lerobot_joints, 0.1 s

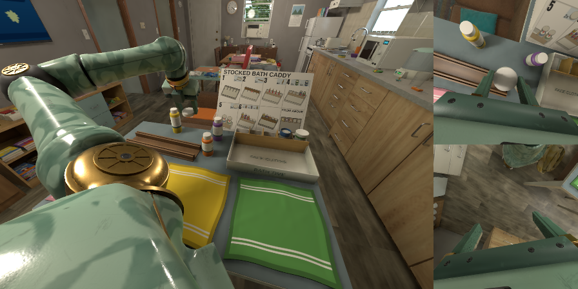R joints 141 62 -101 117 -109 129 -170, 400 -286 238, 0 0 -100, 0 100 0, 110. L joints 80 121 -58 116 120 -99 -100, 301 611 176, 23 28 -93, 77 -64 0, 49. Torso joints 256. Base. Head 62 38. Camera 141 76 433, 37 70 -61, 88 -47 0
{"right_j1.pos": 141.1, "right_j2.pos": 62.0, "right_j3.pos": -101.3, "right_j4.pos": 117.3, "right_j5.pos": -108.7, "right_j6.pos": 129.0, "right_j7.pos": -169.8, "right_grip.pos": 100, "left_j1.pos": 79.6, "left_j2.pos": 120.7, "left_j3.pos": -58.2, "left_j4.pos": 116.2, "left_j5.pos": 120.1, "left_j6.pos": -99.4, "left_j7.pos": -99.6, "left_grip.pos": 45, "t1.pos": 256.3, "forward.pos": 0.0, "left.pos": 0.0, "turn_left.pos": 0.0, "pan.pos": 62.1, "tilt.pos": 37.9}

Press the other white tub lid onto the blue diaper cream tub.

{"right_j1.pos": 141.0, "right_j2.pos": 62.0, "right_j3.pos": -101.3, "right_j4.pos": 117.3, "right_j5.pos": -108.7, "right_j6.pos": 128.9, "right_j7.pos": -169.8, "right_grip.pos": 100, "left_j1.pos": 79.1, "left_j2.pos": 116.8, "left_j3.pos": -55.9, "left_j4.pos": 117.7, "left_j5.pos": 120.6, "left_j6.pos": -100.2, "left_j7.pos": -99.9, "left_grip.pos": 34, "t1.pos": 256.5, "forward.pos": 0.1, "left.pos": -0.1, "turn_left.pos": 0.0, "pan.pos": 62.0, "tilt.pos": 37.9}
